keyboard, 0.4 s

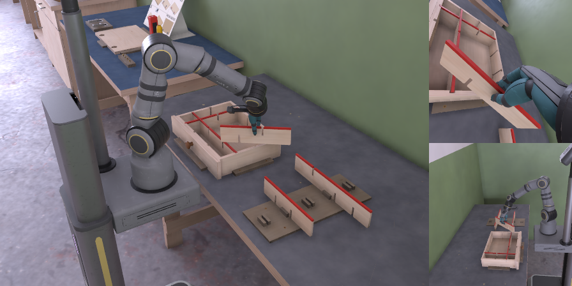R 110 775 1318, 1 100 -1, 21 1 98, 1, tips 13 32 104, 21 46 106, 5 46 105. Base. Camera 1778, -2 53 85, 100 4 0

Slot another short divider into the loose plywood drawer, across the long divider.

> a52 w99 q18 x1
